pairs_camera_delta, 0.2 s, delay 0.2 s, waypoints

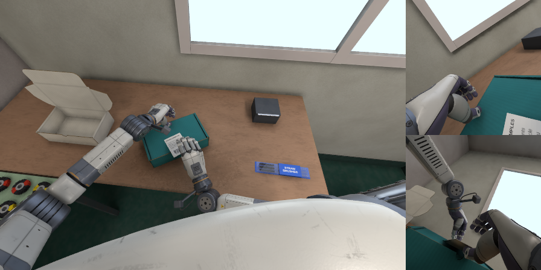R -85 48 677, -41 -53 74, -12 -78 -62, 43, tips 16 16 124, 21 74 126, 4 74 125, -13 75 122, -27 77 110. L -145 -71 784, 23 25 94, -24 95 -19, 22, tips 15 -29 124, 21 -65 125, 4 -66 125, -12 -66 121, -27 -68 109. Base. Head -14 57. Camera 719, 0 -54 -84

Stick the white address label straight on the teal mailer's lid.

R: position x=+0 y=-2 z=+1 rotation rx=+0.0 ry=+0.3 rz=+0.4 grip=-3 thumb thumb_x=-1 thumb_y=+3 thumb_z=+0 index index_x=+0 index_y=+1 index_z=+0 middle middle_x=+0 middle_y=-1 middle_z=+1 ring ring_x=+0 ring_y=-1 ring_z=+0 little little_x=+0 little_y=+0 little_z=+0 | L: position x=-3 y=+6 z=+7 rotation rx=-0.7 ry=-0.3 rz=-0.1 grip=+16 thumb thumb_x=-3 thumb_y=+16 thumb_z=+1 index index_x=+0 index_y=+0 index_z=+0 middle middle_x=+0 middle_y=+1 middle_z=+0 ring ring_x=+0 ring_y=+0 ring_z=+0 little little_x=+0 little_y=-1 little_z=+0 | base forward=+0 left=+0 turn_left=+0.0
